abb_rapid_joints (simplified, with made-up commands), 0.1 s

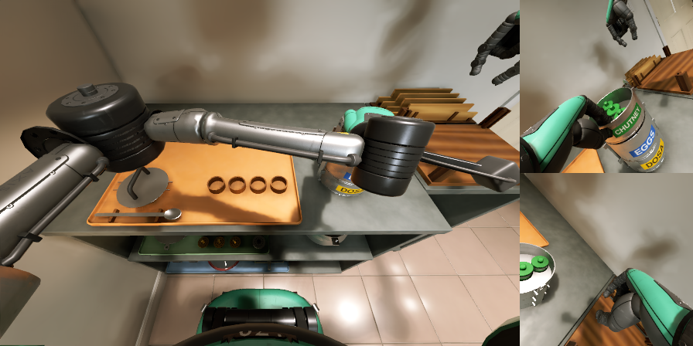R joints 144 80 -112 87 101 -76 -7, 524 -453 1097, -1 0 -100, 97 26 -1, 15, tips 15 26 125, 15 68 126, 6 43 74, -10 40 66, -22 39 60. L joints 95 1 -87 110 26 -86 86, 426 -218 987, 35 -22 -91, -84 35 -41, 0, tips 13 -42 124, 24 -51 125, 6 -55 126, -10 -43 56, -22 -42 51. Torso joints 204. Base. Head 0 42. Camera 158 -1 1244, 62 0 -79, 0 -100 0
T_ROB_R: MoveAbsJ [144.4,79.7,-111.8,87.2,101.3,-76.0,-7.4], v10, fine, tool0;
T_ROB_R: g_MoveTo 14.9;
T_ROB_R: Set_thumb [14.7,25.8,124.7];
T_ROB_R: Set_index [15.3,67.9,125.8];
T_ROB_R: Set_middle [6.5,43.4,74.0];
T_ROB_R: Set_ring [-10.0,39.8,66.1];
T_ROB_R: Set_little [-21.7,39.1,59.5];
T_ROB_L: MoveAbsJ [95.3,0.7,-86.5,109.5,26.1,-85.8,86.3], v10, fine, tool0;
T_ROB_L: g_MoveTo 0.0;
T_ROB_L: Set_thumb [13.5,-42.4,123.7];
T_ROB_L: Set_index [23.8,-51.0,125.2];
T_ROB_L: Set_middle [6.5,-55.0,125.6];
T_ROB_L: Set_ring [-10.5,-42.8,55.9];
T_ROB_L: Set_little [-22.0,-41.7,50.8];
Set_torso [203.5];
Set_base [0.0,0.0,0.0];
Set_head [0.0,41.9];

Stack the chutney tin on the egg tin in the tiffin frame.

T_ROB_R: MoveAbsJ [144.5,79.7,-111.8,87.2,101.3,-76.0,-7.4], v10, fine, tool0;
T_ROB_R: g_MoveTo 14.5;
T_ROB_R: Set_thumb [14.7,26.5,124.2];
T_ROB_R: Set_index [15.2,67.7,125.8];
T_ROB_R: Set_middle [6.4,43.5,74.1];
T_ROB_R: Set_ring [-10.2,40.2,65.8];
T_ROB_R: Set_little [-21.2,39.2,59.1];
T_ROB_L: MoveAbsJ [95.3,0.7,-87.6,110.1,24.3,-86.1,87.0], v50, fine, tool0;
T_ROB_L: Set_thumb [30.4,-93.4,83.7];
T_ROB_L: Set_index [15.6,-23.8,109.0];
T_ROB_L: Set_middle [3.5,-23.0,99.6];
T_ROB_L: Set_ring [-10.7,-43.1,55.8];
T_ROB_L: Set_little [-21.6,-41.7,50.8];
Set_base [0.2,0.0,0.0];
